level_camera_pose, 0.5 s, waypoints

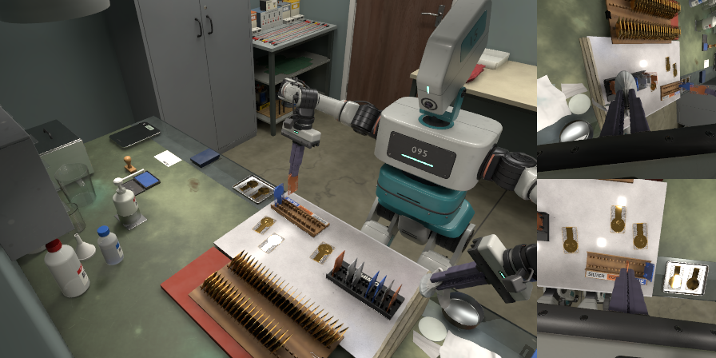R 66 741 1017, -16 98 -15, -68 0 73, 1. L 374 707 532, -52 77 38, -57 -64 52, 10. Base. Camera 942, -2 60 80, 100 3 0
R516685504484598485432500573001 L594677383448577538443436552010 B500500500

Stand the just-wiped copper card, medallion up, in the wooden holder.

R517690504485598485432500573000 L594677383448577538443436552000
